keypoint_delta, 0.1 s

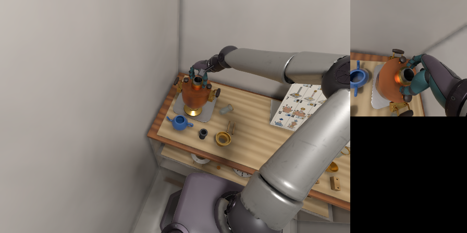R 113 593 559, 0 100 0, -61 0 80, 66, tips 15 6 125, 24 87 126, 6 87 126, -10 40 66, -21 39 60. Base. Camera 858, 0 86 51, 100 0 0

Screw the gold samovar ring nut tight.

R500500500495500506505501493t500505500i500495500m500495500r500500500l500500500 B500500500
